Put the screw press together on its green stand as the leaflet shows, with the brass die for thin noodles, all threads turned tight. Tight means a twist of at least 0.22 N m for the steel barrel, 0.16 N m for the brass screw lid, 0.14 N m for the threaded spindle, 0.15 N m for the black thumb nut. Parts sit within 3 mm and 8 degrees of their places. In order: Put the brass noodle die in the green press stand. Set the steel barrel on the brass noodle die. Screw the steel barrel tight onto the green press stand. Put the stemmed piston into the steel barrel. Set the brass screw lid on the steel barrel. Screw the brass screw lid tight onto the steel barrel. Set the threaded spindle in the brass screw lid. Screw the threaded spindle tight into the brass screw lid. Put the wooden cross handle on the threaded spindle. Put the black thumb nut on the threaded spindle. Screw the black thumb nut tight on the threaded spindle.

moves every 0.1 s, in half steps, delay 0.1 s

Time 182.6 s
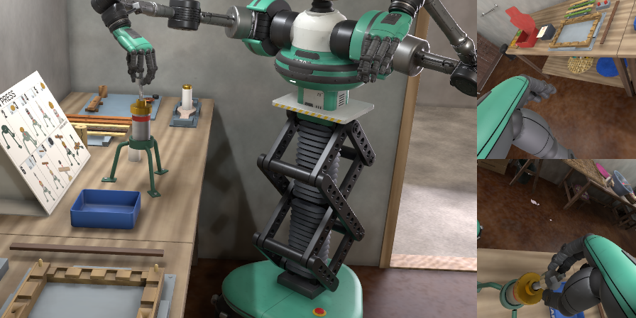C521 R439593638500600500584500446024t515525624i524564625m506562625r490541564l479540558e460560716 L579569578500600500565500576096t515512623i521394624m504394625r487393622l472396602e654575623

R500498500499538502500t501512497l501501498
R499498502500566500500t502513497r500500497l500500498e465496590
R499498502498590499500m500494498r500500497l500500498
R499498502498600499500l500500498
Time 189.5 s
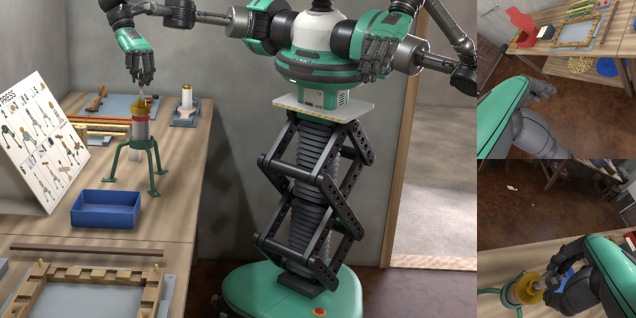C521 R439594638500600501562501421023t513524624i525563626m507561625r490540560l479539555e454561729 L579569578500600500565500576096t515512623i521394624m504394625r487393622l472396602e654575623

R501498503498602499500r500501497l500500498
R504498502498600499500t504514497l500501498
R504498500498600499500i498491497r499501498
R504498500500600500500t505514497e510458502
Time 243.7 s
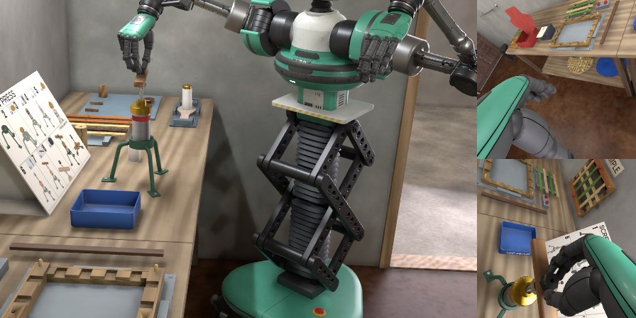C521 R438586639501600500441501419019t513526624i524560626m506559625r490542557l478542551e454546744 L579569579500600500565500576096t515512623i521394624m504394625r487393622l472396602e654575623

R506498496500612500500t504509498r500502499
R506498496502612501500
R508500497502612501500e547480398
R507500494502614501500
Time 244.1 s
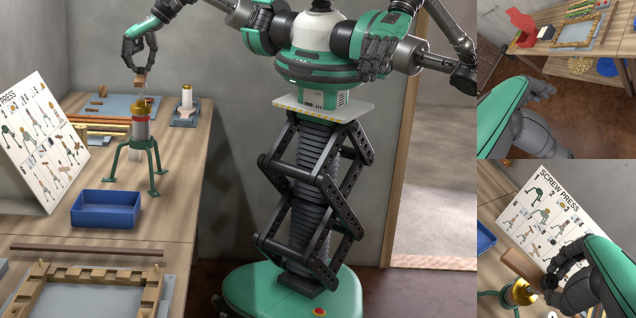C521 R438586639501600500401501489019t513526624i524560625m506559625r490543556l478542551e460539731 L579569579500600500565500576096t515512623i521394624m504394625r487393622l472396602e654575623

R507500494502610501500t505510498
R508500492502602501500
R506500492500594500500e564530404
R505500493500564500500e552520435
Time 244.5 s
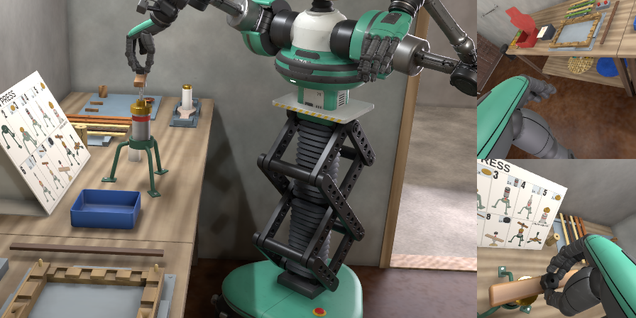C521 R439586640500600500422500563019t513526624i524561626m506560626r490543556l478542551e471541710 L579569579500600500565500576096t515512623i521394624m504394625r487393622l472396602e654575623

hold
hold
R501500492500500500500t505508498i498491497
hold
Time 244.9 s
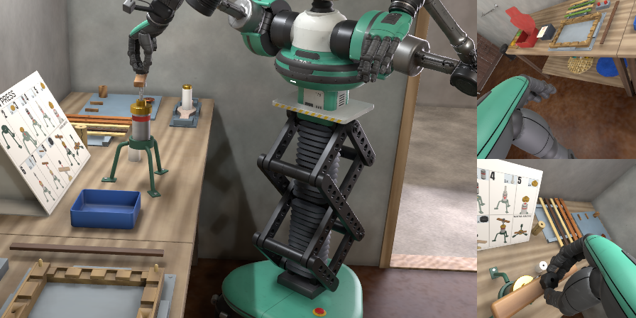C521 R439586640500600500436500577019t514527624i524561626m506560626r490543556l478542551e477543702 L579569579500600500565500576096t515512623i521394624m504394625r487393622l472396602e654575623

hold
R501500492500494500500t504507499i499493498m500495498
R501500492498486499500t502503499i500497499m500498499
R501500492498470499500t500499500i500501500m500501500
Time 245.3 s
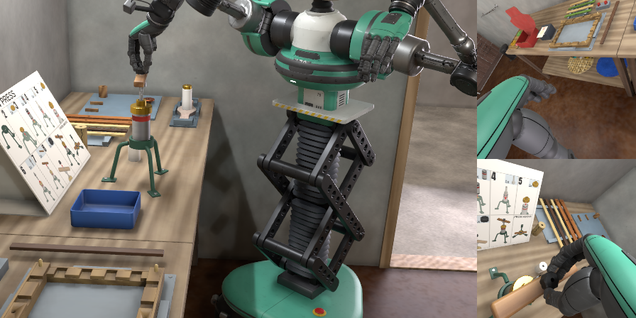C521 R439586640500600501434500575019t514527624i524562626m506560626r490543556l478542551e477543702 L579569579500600500565500576096t515512623i521394624m504394625r487393622l472396602e654575623

R501500492500452500500m500501500
R499500493499424502500t499497500i500501500m500501500
R500498496498402499500t500497500i500501500m500501500e449470591
R501496498498392499500t500495500i500504499m500503499
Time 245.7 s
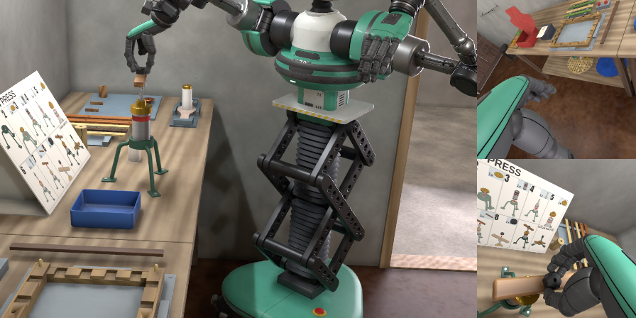C521 R439586639500600500408500540024t514525624i524564626m506563626r490543556l478542551e470539711 L579569578500600500565500576096t515512623i521394624m504394625r487393622l472396602e654575623

R503498499500392500500t501497501i500506500m500508499r500499502l500500503e454496596
R503498499500392500500t501500501i500505500m501508499r500498506l500499504
R500498500500392500500i500503500m501505499r500498504l501498506e462522588
R498500499497392501500m501500500r500498506l500499503
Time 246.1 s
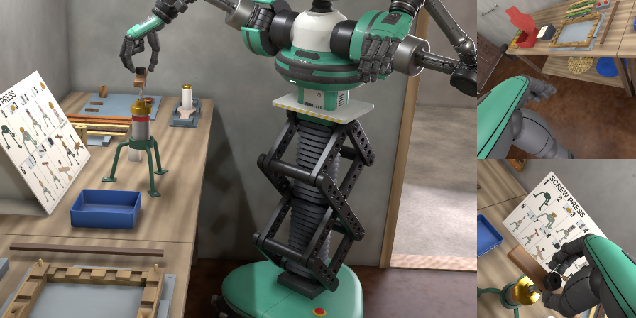C521 R439586638500600501405501470033t514522624i524569626m506570625r490542558l478541553e461538732 L579569579500600500565500576096t515512623i521394624m504394625r487393622l472396602e654575623

R497500501498394499500m500498500r500499505
R497500501500396500500r500499505l500500502e479542539
R498500499500396500500r500500502
R498500499500398500500r500500501
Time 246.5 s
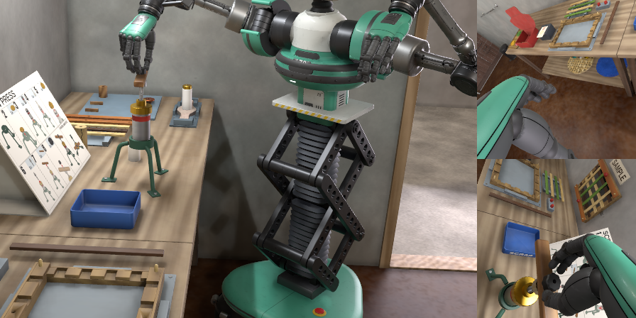C521 R439586638500600501455501410032t515523625i524570626m506570625r490540565l478540557e455546744 L579569579500600500565500576096t515512623i521394624m504394625r487393622l472396602e654575623

R498500499501398498500
R498502499501396498500l500499501e503528438
R501502498499394497500
R503500499498406499500
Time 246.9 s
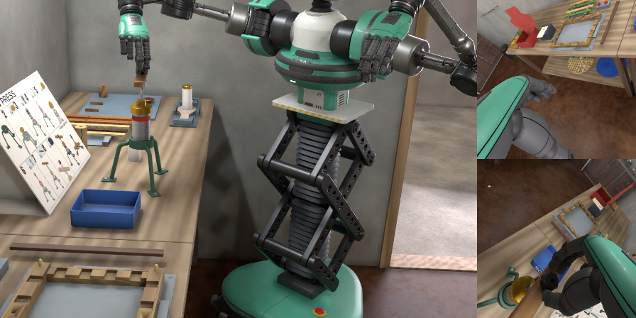C521 R439586638500600501531501405032t515523625i524570626m506570625r490540566l478540559e453554738 L579569579500600500565500576096t515512623i521394624m504394625r487393622l472396602e654575623

R502502501500426500500l501500501
R500502500502438501500
R502500501502446501500
R502500501500470500500
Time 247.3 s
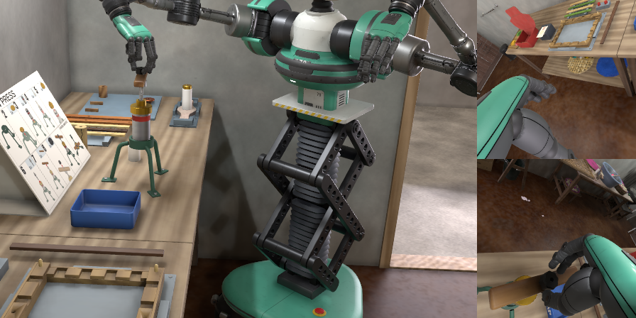C521 R439586638501600500582499443032t515523625i524570626m506570625r490540566l479539560e460556718 L579569579500600500565500576096t515512623i521394624m504394625r487393622l472396602e654575623

R502500501501490503500
hold
hold
R500498500500502500500
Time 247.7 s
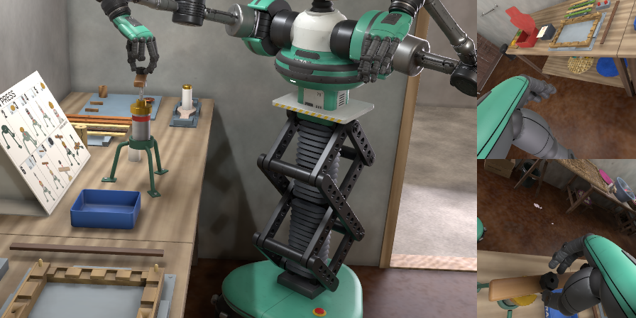C521 R439586638500600500587500450032t515523625i524570626m506570625r490540566l479539560e464555711 L579569579500600500565500576096t515512623i521394624m504394625r487393622l472396602e654575623

Rt500503500i500498500m500499500
Rt500506500i500494500m500495500
R499500502t500504500
Rt500501499i500494500m500495500
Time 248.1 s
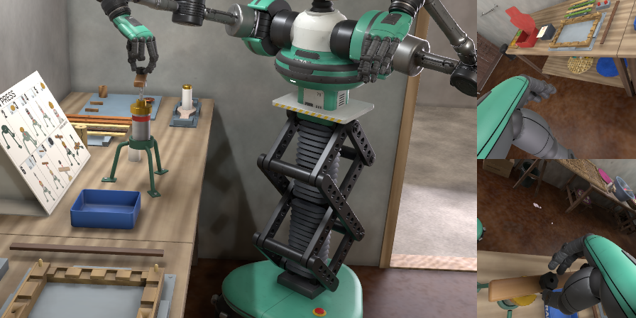C521 R439586638500600500586500450027t515525625i524567626m506567625r490540566l479539560e464555711 L579569578500600500565500576096t515512623i521394624m504394625r487393622l472396602e654575623

Ri500494500m500495500
Ri500494500m500495500
Ri500499500m500495500
Rm500495500
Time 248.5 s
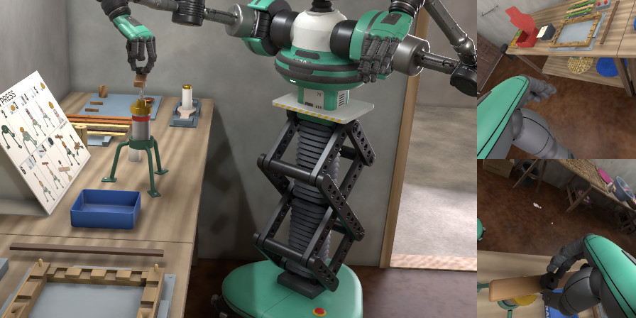C521 R439586638500600500586500450022t515524624i524561626m506561625r490540566l479539560e464555711 L579569578500600500565500576096t515512623i521394624m504394625r487393622l472396602e654575623

Rm500495500
Rt501504500i499496499m500499499
Rt501509499i499493499m500497498r500500498l500500498
Rt501508499i499494499m500498498r500500497
Rt501509498m500497498l501500497
R498500499500510500500i499495498m500496498r500500497l501500497
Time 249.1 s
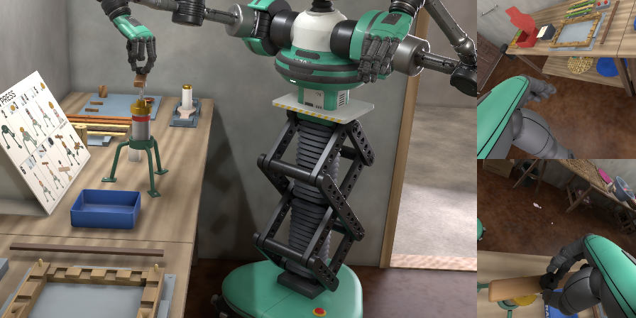C521 R439586638500600500586500450020t515525625i524560626m506559625r490540564l479539558e464555711 L579569578500600500565500576096t515512623i521394624m504394625r487393622l472396602e654575623

R498500499500526500500r500500497
R497498501500550500500i499494498l500500498e455498583
R499498502500572500500t501509498r500500497l500500498
R499498502498586499500t501510498l500500498
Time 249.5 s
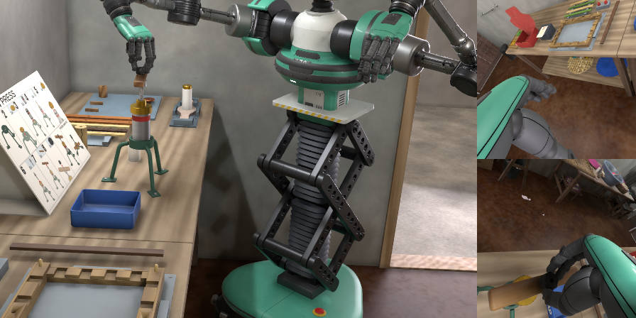C521 R439586638500600501575501433020t515525624i524561626m507559625r490540561l479539555e459555721 L579569578500600500565500576096t515512623i521394624m504394625r487393622l472396602e654575623

R499498502498596499500t501511497i499493498m499495498r500501497l500501498e476486599
R499498502498602499500t502512497l500501498
R502498501498604499500l500501498
R502498501497604501500i498493498r499501498e507458538
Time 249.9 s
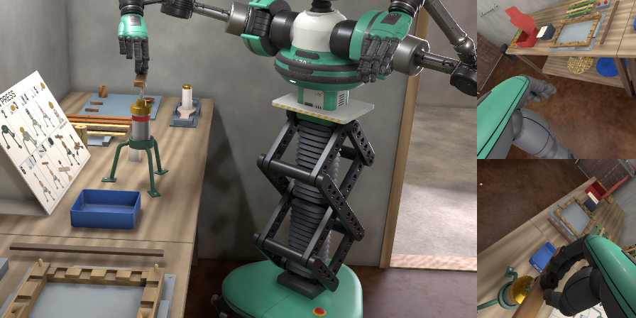C521 R439586638500600501515501401019t514526624i525560626m506559625r490541558l479540553e453552741 L579569579500600500565500576096t515512623i521394624m504394625r487393622l472396602e654575623

R504496500499602502500
R504496500500602500500
R505498498500606500500t504511498r500502499l500501499e525452463
R505498498500610500500
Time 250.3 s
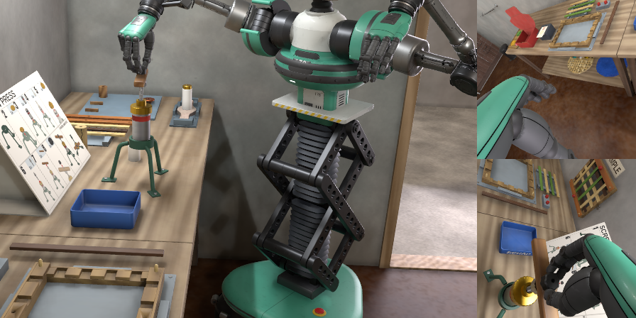C521 R438586639501600500442501419019t513526624i524560626m506560625r490541556l478541551e455544744 L579569579500600500565500576096t515512623i521394624m504394625r487393622l472396602e654575623

R505498498502612501500
R505498498502612501500e546472404
R506498496502612501500
R506498496502614501500t506511498
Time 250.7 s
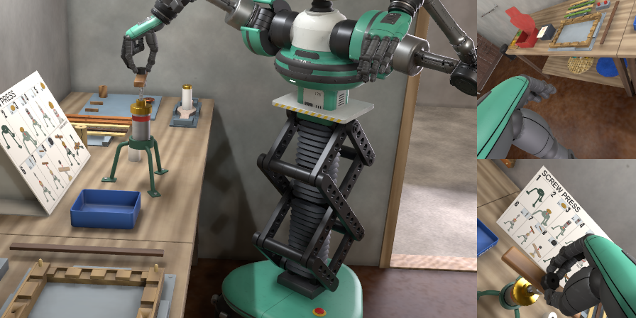C521 R438586639501600499401501487019t513526624i524560626m506560625r490543556l478542551e462536729 L579569579500600500565500576096t515512623i521394624m504394625r487393622l472396602e654575623

R506498496502610501500e557520394
R506498496502600501500
R507500494500584500500
R507500494500548500500
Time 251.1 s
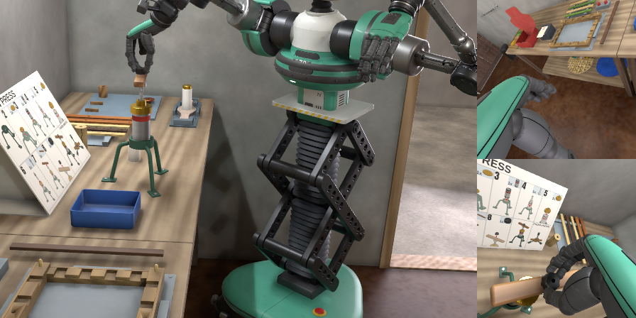C521 R438586639500600500422500563019t515527624i524560626m506561625r490543556l478542551e473540707 L579569579500600500565500576096t515512623i521394624m504394625r487393622l472396602e654575623

hold
Rt503508498i498491497m500491497
hold
R502500495501498498500t501505499i499494498m500494498
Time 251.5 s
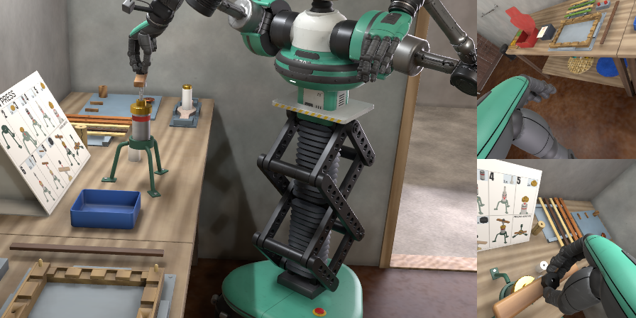C521 R439586639499600500437500578019t515528624i524561626m506561626r490543556l478542551e477543701 L579569579500600500565500576096t515512623i521394624m504394625r487393622l472396602e654575623

R502500495501492498500t500502500i500499500m500499500
R505500493500482500500t501500500i500501500m500501500
R502500495500468500500t500499500i500502500m500502500
R502500496500448500500t500498500i500502500m500502500e473468547
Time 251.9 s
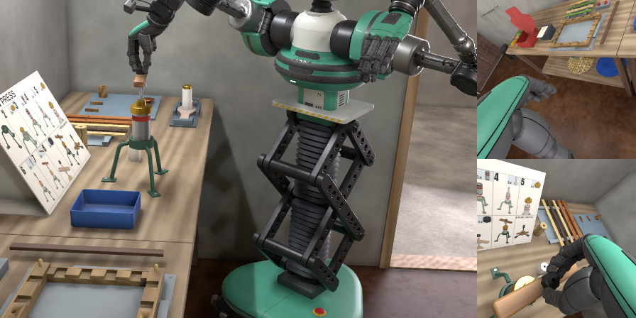C521 R439586639500600500432500574021t515527624i525562626m506563626r490543556l478542551e476543703 L579569579500600500565500576096t515512623i521394624m504394625r487393622l472396602e654575623

R500498496500420500500t500497500i500502500m500502500
R501496498500400500500t500495500i499507499m500506499r500499502l500499501
R502498501500392500500t500497500i499507499m500506498r500497503l501498505e450482598
R502498501500392500500t500499500i499505499m501505499r500498506l500499504
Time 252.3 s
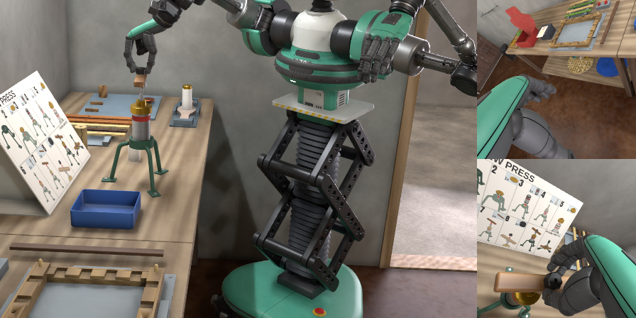C521 R439586638500600500404500527027t515524624i524566626m506567626r490543556l478541551e468537717 L579569578500600500565500576096t515512623i521394624m504394625r487393622l472396602e654575623

R500498500500392500500t500501500i500501500m501501500r500499504l501498504
R500498500500392500500l501499505e461526585
R500500500500392500500r500500502l501499504
R500500500498392499500r500500502
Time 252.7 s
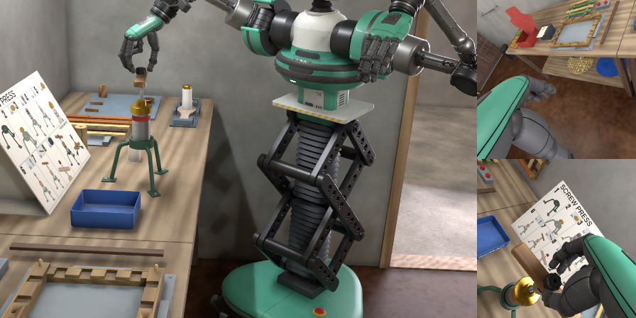C521 R439586638500600501414500449032t515523624i524570626m507571625r490541561l479539556e459539737 L579569579500600500565500576096t515512623i521394624m504394625r487393622l472396602e654575623

R497500501498396499500r500500502e478540534
R496500500500400500500r500500502l500500501
R498500499500400500500r500500502e485554485
R499502497501398498500r500500502
